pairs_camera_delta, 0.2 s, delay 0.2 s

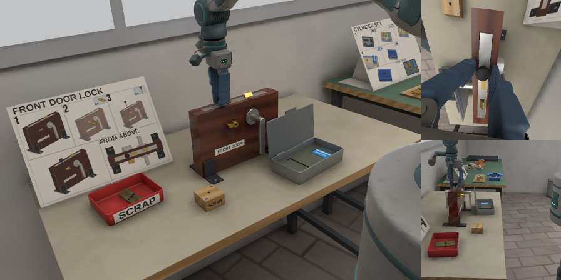R 25 -125 1096, 9 89 44, -37 -38 85, 31. Camera 1379, -7 -89 -44

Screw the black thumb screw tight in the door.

position x=-9 y=+5 z=-9 rotation rx=-4.8 ry=-51.9 rz=-24.9
